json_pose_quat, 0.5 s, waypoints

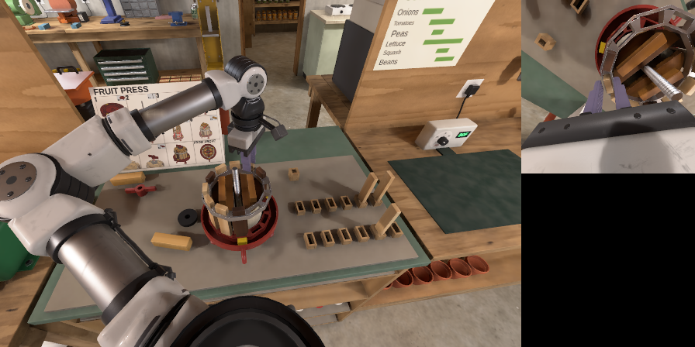R 671 -39 1074, 0 1 -100, -87 50 0, 20. Base. Camera 250 -11 1469, 69 -10 -72, -14 -99 0
{"arm": {"position": [0.671, -0.039, 1.074], "rotation": [0.003, -0.499, 0.866, 0.002], "gripper": 0.020}, "base": [0.000, 0.000, 0.000]}

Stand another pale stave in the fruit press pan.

{"arm": {"position": [0.664, -0.087, 1.112], "rotation": [0.004, -0.467, 0.884, 0.001], "gripper": 0.028}}
